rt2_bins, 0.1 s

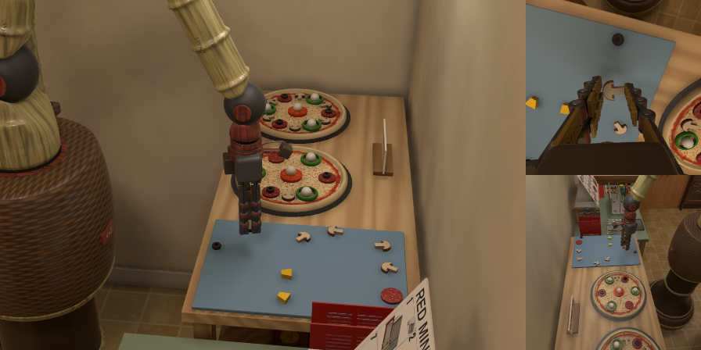R 513 44 88, 1 -1 -100, -37 93 -1, 34. Base. Camera 827 -1168 1042, -19 81 -56, 97 22 0

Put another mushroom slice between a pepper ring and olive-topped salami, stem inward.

0 136 146 128 128 128 141 191 128 128 128
